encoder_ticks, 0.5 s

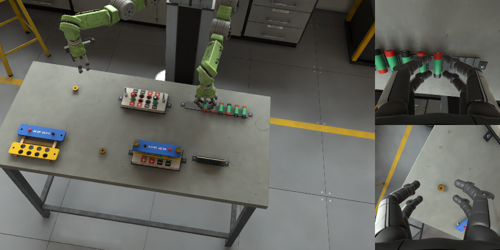R joints 34 7 79 26 122 145 50, 487 -470 155, 0 0 -100, 79 61 0, 68, tips 18 -42 146, 18 42 147, -18 42 147, -18 -42 147. L joints -6 -6 72 36 129 128 -130, 538 167 48, 0 8 -100, 0 -100 -8, 23, tips 19 19 147, 18 -20 147, -18 -20 147, -18 19 146. Torso joints 747. Base. Camera 1629 131 1548, -54 -2 -84, -14 99 6
2434,2123,2950,2341,3438,3701,2621,68,18,-42,146,18,42,147,-18,42,147,-18,-42,147,1976,1983,2869,2453,3519,3507,564,23,19,19,147,18,-20,147,-18,-20,147,-18,19,146,747,0,0,2048

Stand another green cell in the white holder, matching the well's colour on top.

2434,2123,2950,2341,3438,3701,2621,68,18,-42,146,18,42,147,-18,42,147,-18,-42,147,1974,1983,2854,2460,3529,3492,576,23,19,19,147,18,-20,146,-18,-19,146,-18,20,146,747,0,0,2048
